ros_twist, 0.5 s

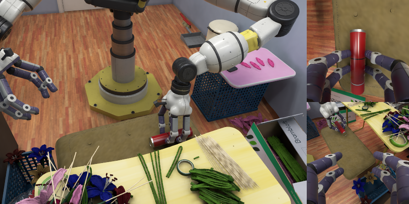R 828 -36 631, -1 71 -71, 100 3 2, 99, tips 30 -62 235, 29 63 235, -29 62 235, -29 -62 234. L 620 459 371, 25 -1 -97, -81 -55 -20, 40, tips 29 32 234, 29 -33 234, -29 -36 234, -29 35 234. Camera 1397 507 1292, -72 -14 -68, -25 97 7

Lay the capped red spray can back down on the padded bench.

right_twist: {linear: {x: 0.000, y: 0.000, z: 0.000}, angular: {x: 0.00, y: 0.00, z: 0.00}}
right_gripper: {position: 0.100}
right_thumb: {thumb_x: 0.000, thumb_y: 0.000, thumb_z: 0.000}
right_index: {index_x: 0.000, index_y: 0.000, index_z: 0.000}
right_middle: {middle_x: 0.000, middle_y: 0.000, middle_z: 0.000}
right_ring: {ring_x: 0.000, ring_y: 0.000, ring_z: 0.000}
left_twist: {linear: {x: 0.000, y: 0.001, z: -0.001}, angular: {x: 0.00, y: 0.00, z: 0.00}}
left_gripper: {position: 0.048}
left_thumb: {thumb_x: 0.000, thumb_y: 0.058, thumb_z: 0.018}
left_index: {index_x: 0.000, index_y: -0.075, index_z: 0.026}
left_middle: {middle_x: 0.000, middle_y: -0.079, middle_z: 0.025}
left_ring: {ring_x: 0.000, ring_y: 0.076, ring_z: 0.025}
